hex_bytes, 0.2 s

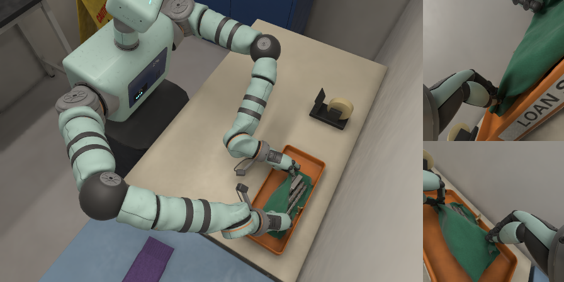R 179 823 255, 20 93 31, 97 -15 -20, 0, tips 9 41 104, 17 37 104, 1 43 108. L 244 846 408, 60 80 -1, -73 55 40, 0, tips 12 -33 105, 21 -40 105, 3 -39 106. Base. Camera 883, -1 85 52, 100 1 0

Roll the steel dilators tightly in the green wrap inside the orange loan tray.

800800800800800800FFF8008008008008008008008008007FE81A7FC800800800FE3800800800800800800800800800800800800
